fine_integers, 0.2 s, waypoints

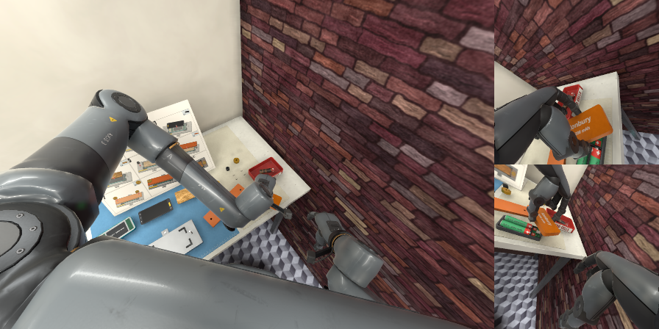R 320 -172 877, 0 0 -100, 99 15 1, 53, tips 16 -1 124, 28 93 125, 6 44 75, -13 40 67. L 407 8 892, 2 1 -100, -99 10 -2, 31, tips 15 -12 123, 26 -73 125, 6 -45 64, -14 -43 57. Base. Head 12 56. Camera 119 16 1505, 55 12 -83, 21 -98 0
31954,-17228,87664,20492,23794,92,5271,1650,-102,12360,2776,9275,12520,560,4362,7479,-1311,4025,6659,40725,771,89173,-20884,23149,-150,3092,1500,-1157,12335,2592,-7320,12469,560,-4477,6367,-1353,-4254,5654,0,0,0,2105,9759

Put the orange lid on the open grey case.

31997,-17303,87614,20499,23797,96,5236,1609,-74,12358,2764,9295,12517,560,4370,7414,-1330,4023,6670,39707,1824,89036,-23419,20386,-68,1594,1838,-3161,12116,2485,-5584,12038,560,-4433,6392,-1332,-4185,5721,5,0,-5,2090,9753
